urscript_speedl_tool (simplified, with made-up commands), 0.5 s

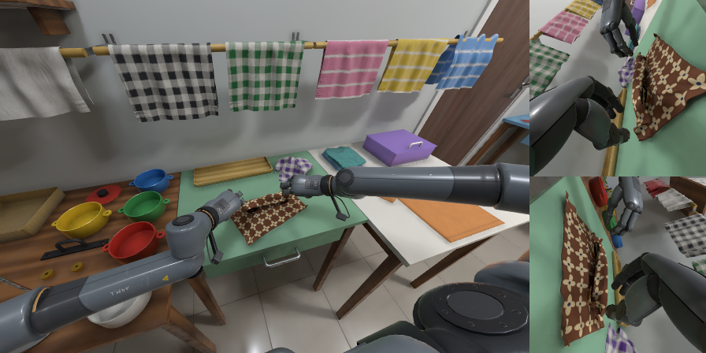R 98 466 463, -25 77 58, -95 -31 -1, 28, tips 17 25 124, 26 69 125, 6 69 124, -13 40 66. L -112 465 393, -14 77 63, -71 37 -60, 28, tips 16 -25 124, 26 -69 124, 6 -69 125, -13 -40 67. Base. Head -17 40. Camera 1318, 0 64 77, 100 0 0

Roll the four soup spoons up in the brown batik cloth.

right: speedl(in_tool([-0.021, 0.011, -0.012, 0.13, 0.24, 0.13]), a=5)
right: rq_move(181)
right: set_thumb([0.000, 0.000, 0.000])
right: set_index([0.000, 0.000, 0.000])
right: set_middle([0.000, 0.000, 0.000])
right: set_ring([0.000, 0.000, 0.000])
left: speedl(in_tool([-0.020, -0.014, -0.012, -0.16, 0.22, -0.11]), a=5)
left: rq_move(181)
left: set_thumb([0.000, 0.000, 0.000])
left: set_index([0.000, 0.000, 0.000])
left: set_middle([0.000, 0.000, 0.000])
left: set_ring([0.000, 0.000, 0.000])
set_base([0.000, 0.000, 0.000])
set_head([0.00, 0.00])
